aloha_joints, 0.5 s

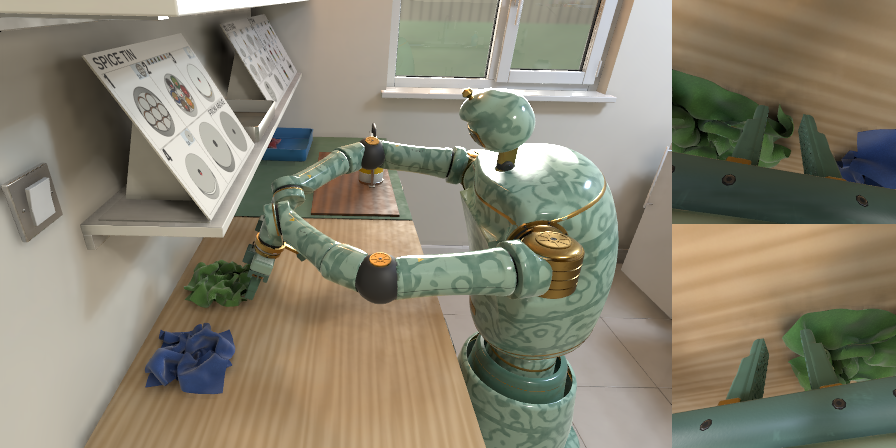R joints 116 9 -108 60 -114 78 -149, 733 -70 43, 37 0 -93, 0 100 0, 33. L joints 104 11 -84 60 95 -94 79, 733 76 42, 37 0 -93, -1 100 -1, 32. Torso joints 152. Base. Camera 513 913 676, 2 -88 -47, -100 -3 2
[1.816, 0.197, -1.460, 1.054, 1.665, -1.634, 1.375, 0.29, 2.030, 0.156, -1.885, 1.039, -1.993, 1.357, -2.597, 0.30, 0.152, 0.000, 0.000, 0.000]

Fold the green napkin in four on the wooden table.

[1.780, 0.165, -1.459, 0.974, 1.614, -1.571, 1.313, 0.29, 1.982, 0.126, -1.888, 0.965, -1.996, 1.315, -2.615, 0.30, 0.152, 0.000, 0.000, 0.000]
